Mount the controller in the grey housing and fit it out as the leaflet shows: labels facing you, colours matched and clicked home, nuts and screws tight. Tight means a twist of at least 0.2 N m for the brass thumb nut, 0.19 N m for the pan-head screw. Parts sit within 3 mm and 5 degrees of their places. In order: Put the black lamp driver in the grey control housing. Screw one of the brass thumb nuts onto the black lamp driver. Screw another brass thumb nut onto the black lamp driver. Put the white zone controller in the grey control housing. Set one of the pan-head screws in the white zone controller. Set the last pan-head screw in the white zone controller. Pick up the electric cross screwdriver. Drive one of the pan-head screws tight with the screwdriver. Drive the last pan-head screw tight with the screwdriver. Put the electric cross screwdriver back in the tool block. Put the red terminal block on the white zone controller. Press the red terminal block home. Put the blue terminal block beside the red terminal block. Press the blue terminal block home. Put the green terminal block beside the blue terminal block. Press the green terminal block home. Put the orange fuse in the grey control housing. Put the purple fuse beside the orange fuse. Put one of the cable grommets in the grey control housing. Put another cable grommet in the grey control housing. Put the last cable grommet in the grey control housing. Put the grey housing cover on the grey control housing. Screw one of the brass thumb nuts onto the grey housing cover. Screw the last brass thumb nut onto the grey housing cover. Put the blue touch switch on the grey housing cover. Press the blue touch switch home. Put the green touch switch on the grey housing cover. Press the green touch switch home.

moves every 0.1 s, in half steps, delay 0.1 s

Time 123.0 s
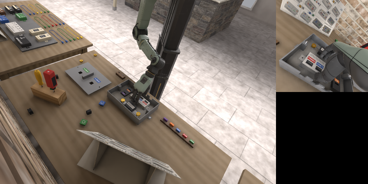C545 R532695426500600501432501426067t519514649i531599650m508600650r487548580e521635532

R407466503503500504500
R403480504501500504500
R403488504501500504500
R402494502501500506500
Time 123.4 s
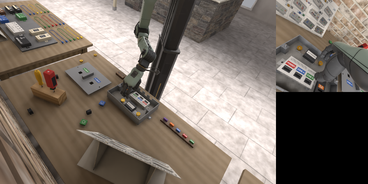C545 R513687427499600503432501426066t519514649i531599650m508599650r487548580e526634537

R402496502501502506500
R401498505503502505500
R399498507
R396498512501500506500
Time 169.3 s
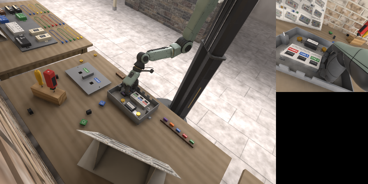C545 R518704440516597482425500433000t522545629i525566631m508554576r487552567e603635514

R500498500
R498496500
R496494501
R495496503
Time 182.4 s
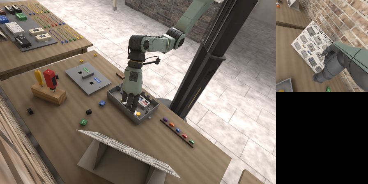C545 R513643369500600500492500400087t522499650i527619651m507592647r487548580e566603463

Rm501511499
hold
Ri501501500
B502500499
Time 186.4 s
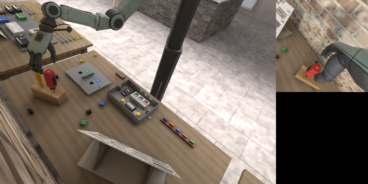C545 R401642414500600500467500406077t520511649i530608650m508606650r487548580e476602491

Rt500503500i500495500m500495500
Rt500503500i500496500m500496500
Rt500503500i500495500
Rt500501500i500498500m500498500
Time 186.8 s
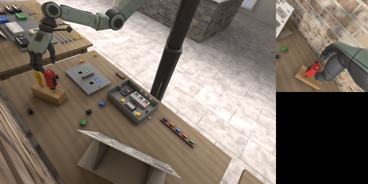C545 R401642414500600500467500406063t520516649i530599650m508597650r487548580e476602491

hold
Ri501500500
Rt500504500i500497500m500498500r500500499
Rt500501500i500499500m500499500r500500501
Ri500499500r500500501
Rm500501500r500500501
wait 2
R498526502
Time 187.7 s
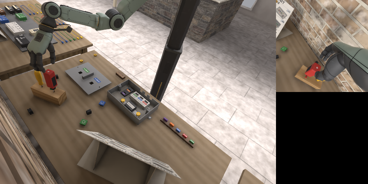C545 R401642414500600500467500406058t520518649i531595650m508595650r487548580e476602491

R498552502500498500500
R498568502
R498568500
R500558500
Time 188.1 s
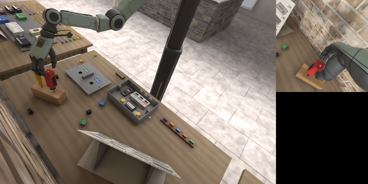C545 R400652415500600500468500405058t520518649i531595650m508595650r487548580e477603492

R502544500
R502532500
R502524502
hold
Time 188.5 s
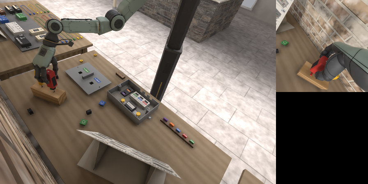C545 R400663415500600500468500405058t520518649i531595650m508595650r487548580e477603492

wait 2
R500500500
Rt500502500i500498500m500498500
R500500500t500505500i500495500m500495500
Ri500495500
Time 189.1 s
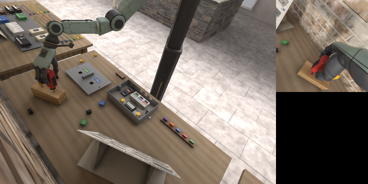C545 R400664415500600500468500405057t520518649i531595650m508594650r487548580e477604492

Rt500504500i500495500m500495500
Rt499504500i500495500m500495500
Ri500494500m500495500
Rt500504500i500494500m500495500
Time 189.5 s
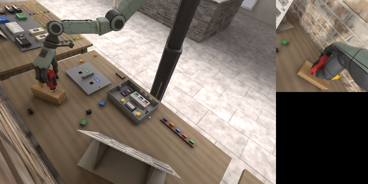C545 R400664415500600500468500405046t520523649i531588650m508588650r487548580e477604492

Rt500504500i500498500m500499500
Rt500501500i500501500m500501500
Rt501511498i499494499m500495499r500500498
Rt502523494i498487497m499488496r500500496
Rt503532490i498482495m499484494
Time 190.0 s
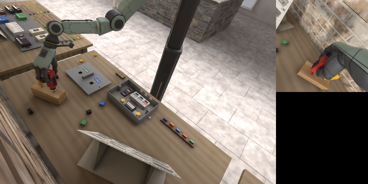C545 R400664415500600500468500405038t519527649i531584650m508585650r487548579e477604492

Rr500500496
Rt503532490i498482495m499484495r500500497
Rr500500497
Rr500500497
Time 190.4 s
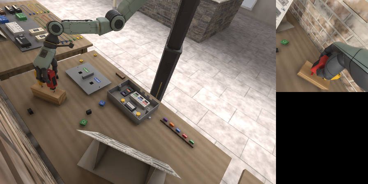C545 R400664415500600500468500405036t519528648i530583650m508583649r487548574e477604492

hold
R500494500r500501497
R500462500
R502426500r500501497
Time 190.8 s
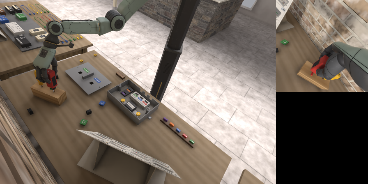C545 R400663415500600500468500405036t519528648i530583650m507583650r487549571e477604492

R513406501
R531408502r500501498
R564438501
R592472499500498498500
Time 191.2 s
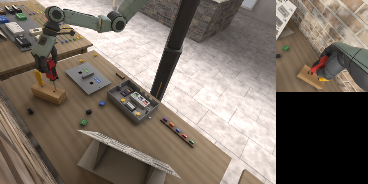C545 R405645415499600500467499405036t519528648i530583650m507583650r487550568e479605492

R608492500t502532490r499501499
R610494499502498500500
R613496501502496500500
R613498501
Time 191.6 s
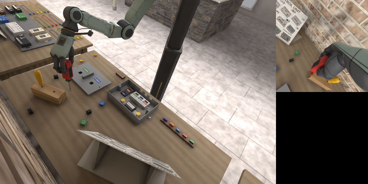C545 R428643414499600500469499405036t519528648i530583650m507583650r486551567e493617495

R613498501502498498500
R611498501502498498500
R612498499502496498500
R613498501
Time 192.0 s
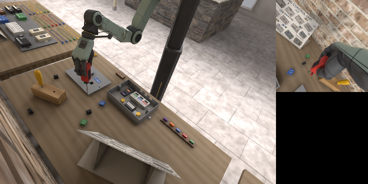C545 R453643414499600500470500404036t519528648i530583650m507583650r486551567e508625500

R613498501500498498500
R613498501500498498500
R611498501502496498500
R610498499
